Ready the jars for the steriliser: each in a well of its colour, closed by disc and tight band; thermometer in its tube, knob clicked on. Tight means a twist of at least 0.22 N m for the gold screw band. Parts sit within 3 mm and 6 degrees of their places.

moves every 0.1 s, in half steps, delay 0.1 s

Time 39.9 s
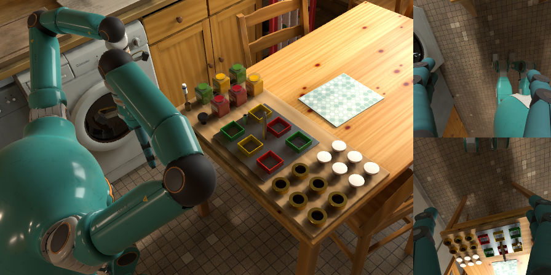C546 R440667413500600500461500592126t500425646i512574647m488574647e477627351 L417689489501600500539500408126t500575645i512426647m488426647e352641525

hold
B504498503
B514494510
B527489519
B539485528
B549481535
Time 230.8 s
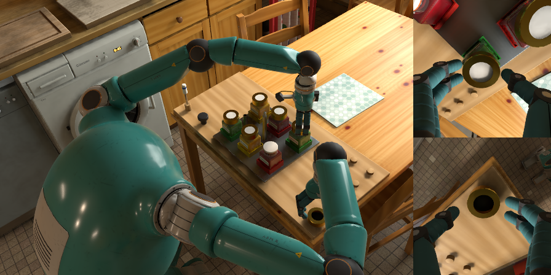C546 R552732396500600500400500503065t500458645i512541647m488541646e539672322 L550716467500600500512500599055t500536645i512464647m488464647e476651478

L500500500t500496500i500504500m500505500
Lt500495500i500505500
Li500505500m500505500
Lt500501500i500505500m500501500
Lt500495499i500503499m500504499
Lt500486497i500509498m500511497
L500502500500504500500t500478494i500515496m500516496
L500500500500520500500t500477494i500516497m500517496
L500500500500540500500i500517496m500518496
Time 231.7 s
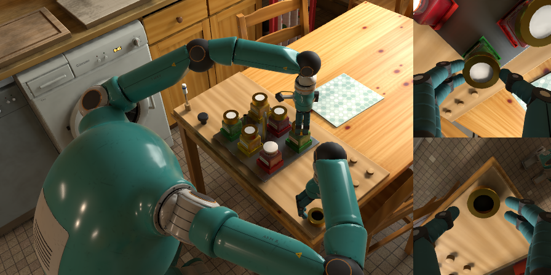C546 R552732396500600500400500503065t500458645i512541647m488541646e539672322 L550716467500600500518500598046t500532645i512468646m488469646e476651478

L500500500498570501500
L502502499498594501500
L502502499500604500500
L501502498500608500500
L501502498498608501500
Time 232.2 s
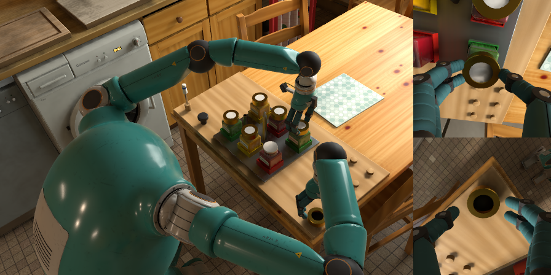C546 R552732396500600500400500503065t500458645i512541647m488541646e539672322 L550716466500600500585500553046t500532645i512468646m488469646e477653479

L501502498498608501500
L501502498500608500500
L501502498500608500500e503502497
L501502498498608501500
L501502498498608501500
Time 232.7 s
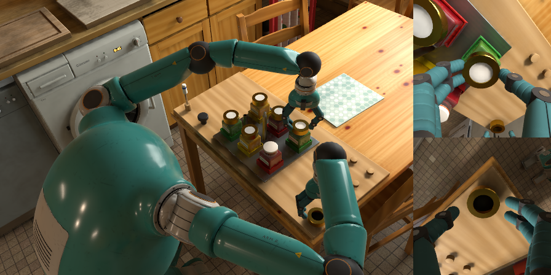C546 R552732396500600500400500503065t500458645i512541647m488541646e539672322 L550716466500600500591500458046t500531645i512468646m488469646e477655480

L499504498500608500500
L499504498500608500500
L499504496498608501500
L499504498498608501500
L499504498498608501500
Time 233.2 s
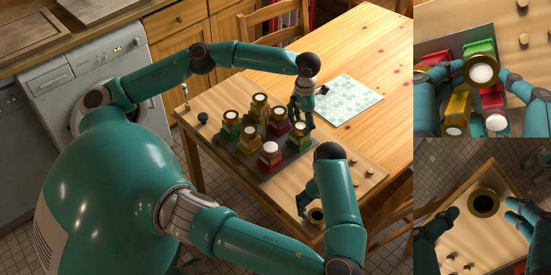C546 R552732396500600500400500503065t500458645i512541647m488541646e539672322 L550716466500600500514500401046t500532645i512468646m488469646e477657482

L499504498498606501500
L499504498498608501500
L500504500498608501500
L498504501498608501500
L498504501501604502500
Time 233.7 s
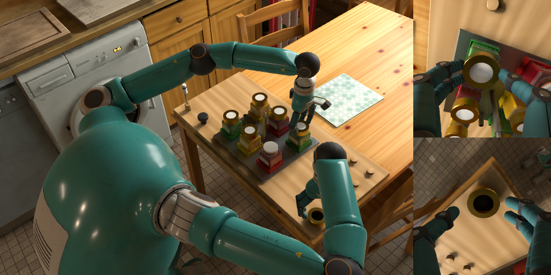C546 R552732396500600500400500503065t500458645i512541647m488541646e539672322 L549716466500600499425500434046t500532645i512468646m488469646e477659484

L499504498501582502500e501500496
L499504498498554501500
L499504496498528501500
L499502498
hold
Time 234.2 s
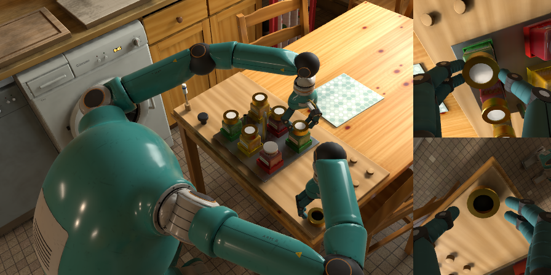C546 R552732396500600500400500503065t500458645i512541647m488541646e539671322 L549717466500600500404500472046t500531645i512468646m488469646e477659484

hold
R499514498t500505500i500495500m500495500 Lt500489497i500509498m500509498
R499528498 Lt500501500i500501500m500501500
R499530498t500505500i500495500m500495500 L499500496t500502500i500499500m500499500
R500522500t500505500i500495500m500495500 L499498498t500502500i500497500m500497500
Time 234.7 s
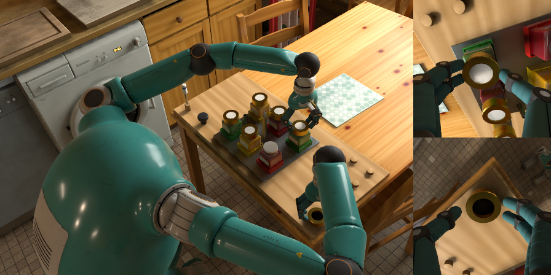C546 R552736396500600500400500503057t500462645i512536647m488536646e539673322 L549717466500600500404500472049t500533645i512467646m488467647e477659484

R500512500t500505500i500495500m500495500 L499494498500500500500t500503500i500496500m500497500
Rt500505500i500495500m500495500 L500488500t500507500i500493500m500494500
Rt500505500i500495500m500495500 L499472502500496500500t500506500i500495500m500494500
Rt500503500i500498500m500498500 L495456505500494500500m500496500
Rt500510498i500492499m500493499 L475450517500490500500
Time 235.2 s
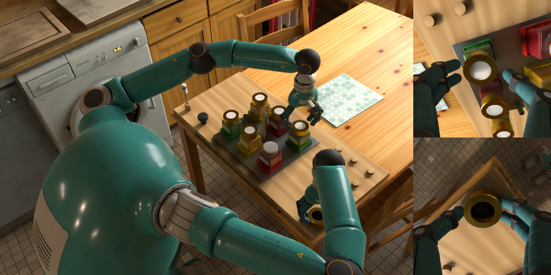C546 R552738396500600500400500503049t500467646i512532647m488532647e539673322 L549711466500600500405500470062t500540645i512461646m488460647e476656484

Rt500518495i500487497m500487497 L452454529500486500500
R500496500t500520494i500484496m500485496 L431458543500482500500
R499488502500498500500t500521494i500483496m500483496 L416462551500478500500
R498470507500482500500 L405474556500476500500e420458591
R491456515498464501500 L401488557501478502500e415468584
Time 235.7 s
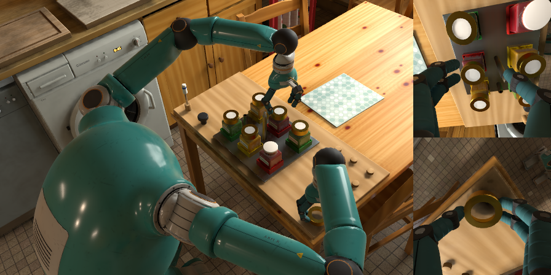C546 R552735396500600500400500498046t500469645i512531647m488531646e539673322 L530701477501600500411501454062t500540645i512461646m488460647e461644506

R478450541499446498500e522512538 L400498559499478502500e413480579
R465450565500432500500 L402500561499478502500e409486571
R457452580500422500500 L400500561499478502500e405490564
R454454584500420500500 L401500557501478502500e403494556
R452454587500420500500e534498605 L401500557501476502500e399498549
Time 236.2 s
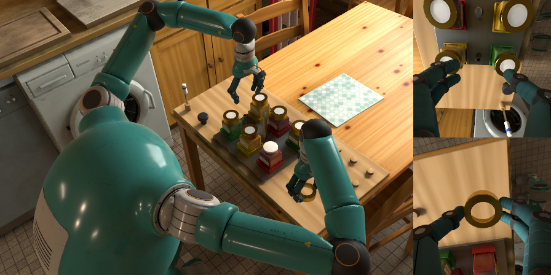C546 R543721413500600500421500439046t500468645i512531647m488531646e548680340 L503700493500600500422500437062t500540645i512461646m488460647e435640525

R454454584500420500500e524460599 L402500559501478502500e397500541
R454454586500420500500e516456601 L400500559501478502500e394506536
R452458587500420500500e510462603 L402498559501478502500e392508528
R451474587500422500500e503476605 L402502559499478502500
R454490584502426499500e496494602 L403506556498478501500
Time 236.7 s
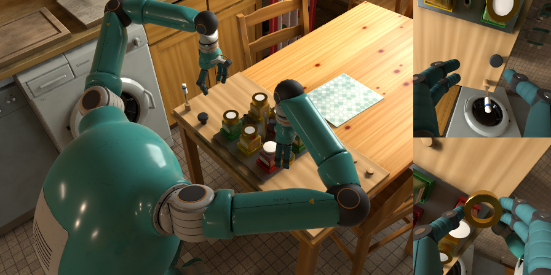C546 R530711436500600499482499402046t500468645i512531647m488531646e552671368 L476700509500600500437500422062t500540645i512461646m488460647e406642534

R462500570502440499500e494496578 L403512556500478500500
R473504548500458500500e493488552 L408516553501478502500
R486502524500478500500e494486526 L426514542501482502500
R496500509502492501500 L448510530501488502500
L473506515
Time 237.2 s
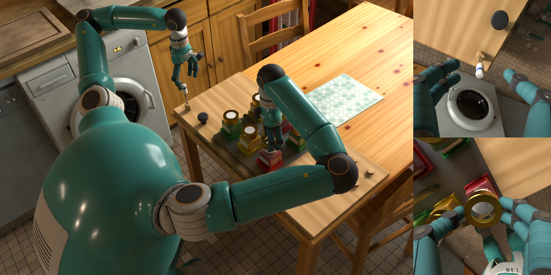C546 R524711448500600500516500401046t500468645i512531647m488531646e551669380 L455704521500600500452500412062t500540645i512461646m488460647e382649534

hold
hold
hold
R499508498
R501516498
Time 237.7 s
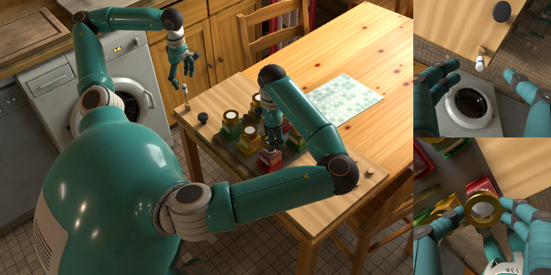C546 R524712448500600500516500401046t500468645i512531647m488531646e551669380 L454704522500600500452499412062t500540645i512461646m488460647e381649534

R502522499 L500500500
R500526500
R500522500
R500514500499504498500
R500508500499524498500
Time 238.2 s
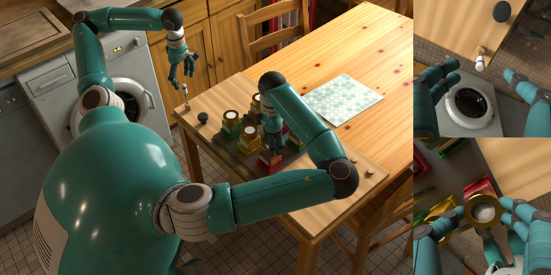C546 R524717448500600500515500401046t500468645i512531647m488531646e552672380 L454704522500600500452499412062t500540645i512461646m488460647e381649534

R502504499500548500500
R504504499500578500500
R504504499500602500500e499492498
R504504499500612500500
R504504499500612500500
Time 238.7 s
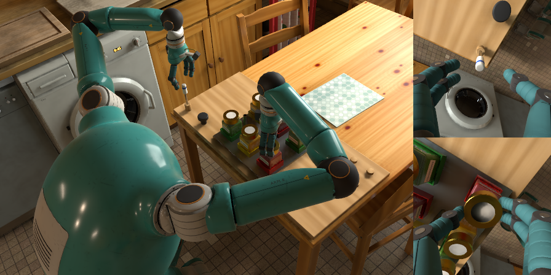C546 R524717448500600500446500416046t500468645i512531647m488531646e552671379 L454704522500600500452499412062t500540645i512461646m488460647e381650534

R504504499500614500500e500490494
R503504497500614500500
R503504497500614500500
R503504497500614500500
R503504497500614500500e499488496
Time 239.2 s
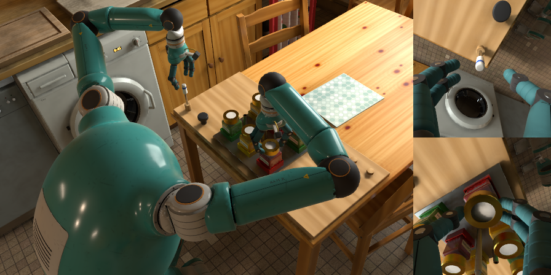C546 R524717447500600500400500504045t500469645i512531647m488531646e552669378 L454704522500600500452499412062t500540645i512461646m488460647e381649534

R503504497499614498500
R503502495499614498500
R501504496500614500500
R501504498500614500500e500488494
R501504498498614501500
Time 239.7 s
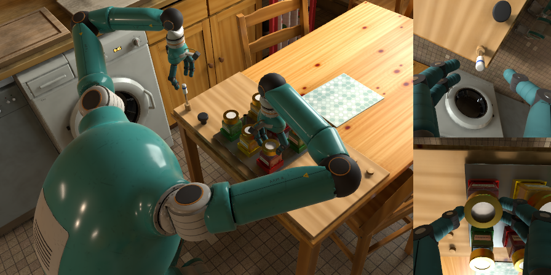C546 R524717447500600501452499588045t500469645i512531647m488531646e551666377 L454704522500600500452500412062t500540645i512461646m488460647e381650534

R501502496498614499500
R499502496498614499500
R499504498500614500500e498486499
R499504498500614500500
R499502498498614501500
